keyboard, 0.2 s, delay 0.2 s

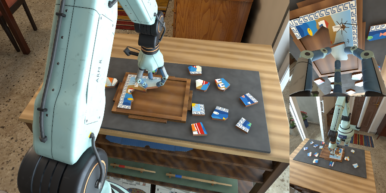R -7 646 650, 0 100 1, 81 0 58, 40, tips 0 -27 145, 24 14 146, -25 14 145. Base. Camera 718, -4 75 66, 100 5 0

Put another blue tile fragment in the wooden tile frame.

> f4 x15
